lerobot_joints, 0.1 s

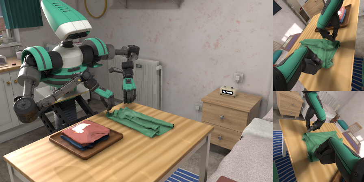R joints 61 39 -65 137 38 -81 47, 380 18 55, 0 6 -100, 79 62 4, 0, tips 14 47 121, 24 50 125, 3 49 124, -13 51 122, -28 53 109. L joints 67 79 -66 139 68 -50 20, 402 143 56, -1 -6 -100, -73 69 -3, 0, tips 13 -41 123, 22 -48 125, 3 -51 125, -13 -51 122, -28 -53 109. Torso joints 171. Base. Camera 1339 -851 604, -61 71 -33, 76 65 -2
{"right_j1.pos": 60.9, "right_j2.pos": 38.5, "right_j3.pos": -65.4, "right_j4.pos": 136.9, "right_j5.pos": 37.6, "right_j6.pos": -80.7, "right_j7.pos": 47.1, "right_grip.pos": 0, "right_thumb_x.pos": 13.9, "right_thumb_y.pos": 47.1, "right_thumb_z.pos": 121.3, "right_index_x.pos": 23.9, "right_index_y.pos": 50.0, "right_index_z.pos": 125.4, "right_middle_x.pos": 2.6, "right_middle_y.pos": 49.0, "right_middle_z.pos": 124.5, "right_ring_x.pos": -12.6, "right_ring_y.pos": 51.1, "right_ring_z.pos": 121.7, "right_little_x.pos": -27.5, "right_little_y.pos": 52.8, "right_little_z.pos": 109.0, "left_j1.pos": 67.5, "left_j2.pos": 79.3, "left_j3.pos": -65.6, "left_j4.pos": 139.5, "left_j5.pos": 68.5, "left_j6.pos": -50.1, "left_j7.pos": 20.2, "left_grip.pos": 0, "left_thumb_x.pos": 12.5, "left_thumb_y.pos": -41.3, "left_thumb_z.pos": 122.6, "left_index_x.pos": 22.3, "left_index_y.pos": -47.8, "left_index_z.pos": 124.8, "left_middle_x.pos": 3.2, "left_middle_y.pos": -50.9, "left_middle_z.pos": 125.4, "left_ring_x.pos": -12.6, "left_ring_y.pos": -50.8, "left_ring_z.pos": 121.6, "left_little_x.pos": -27.8, "left_little_y.pos": -52.6, "left_little_z.pos": 109.4, "t1.pos": 170.7, "forward.pos": 0.0, "left.pos": 0.0, "turn_left.pos": 0.0}

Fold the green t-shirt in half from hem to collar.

{"right_j1.pos": 61.9, "right_j2.pos": 37.8, "right_j3.pos": -66.2, "right_j4.pos": 137.3, "right_j5.pos": 37.4, "right_j6.pos": -82.9, "right_j7.pos": 46.8, "right_grip.pos": 0, "right_thumb_x.pos": 13.9, "right_thumb_y.pos": 42.8, "right_thumb_z.pos": 121.5, "right_index_x.pos": 22.2, "right_index_y.pos": 50.6, "right_index_z.pos": 125.7, "right_middle_x.pos": 2.7, "right_middle_y.pos": 50.7, "right_middle_z.pos": 125.5, "right_ring_x.pos": -12.6, "right_ring_y.pos": 51.1, "right_ring_z.pos": 121.6, "right_little_x.pos": -27.6, "right_little_y.pos": 53.2, "right_little_z.pos": 109.0, "left_j1.pos": 69.6, "left_j2.pos": 79.0, "left_j3.pos": -67.3, "left_j4.pos": 140.4, "left_j5.pos": 67.0, "left_j6.pos": -52.0, "left_j7.pos": 20.9, "left_grip.pos": 0, "left_thumb_x.pos": 13.3, "left_thumb_y.pos": -42.8, "left_thumb_z.pos": 122.0, "left_index_x.pos": 22.8, "left_index_y.pos": -50.1, "left_index_z.pos": 125.3, "left_middle_x.pos": 3.3, "left_middle_y.pos": -50.8, "left_middle_z.pos": 125.3, "left_ring_x.pos": -12.6, "left_ring_y.pos": -51.2, "left_ring_z.pos": 121.6, "left_little_x.pos": -27.8, "left_little_y.pos": -52.7, "left_little_z.pos": 109.4, "t1.pos": 170.8, "forward.pos": 0.1, "left.pos": -0.1, "turn_left.pos": 0.0}
